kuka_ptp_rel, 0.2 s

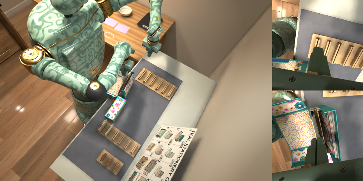R joints 95 -2 -96 105 -133 109 152, 334 71 976, 10 -6 -99, 98 18 8, 1. L joints 118 63 -119 124 120 -92 -4, 389 283 996, -1 0 -100, 100 0 -1, 0. Torso joints 343. Base. Camera 667 -402 1875, -20 41 -89, 83 55 7

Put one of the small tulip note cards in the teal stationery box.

R: PTP_REL {A1 -0.70, A2 -0.11, A3 -0.63, A4 -0.86, A5 -0.46, A6 -0.70, A7 -0.26}
R: GRIP(0.0)
